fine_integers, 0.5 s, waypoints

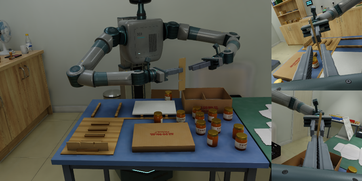R 545 -15 249, 0 100 0, 100 0 0, 2. L 547 69 248, 0 -99 -11, -99 2 -13, 20. Base. Camera 1588 -747 603, -86 38 -35, 42 91 -5
54526,-1455,24940,-12090,-12085,-12113,222,54705,6899,24787,12164,-13895,12466,1991,0,0,0

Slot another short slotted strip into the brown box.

54525,-1459,24938,-12090,-12089,-12110,0,54569,6468,25543,12101,-12106,12073,1991,3,9,3
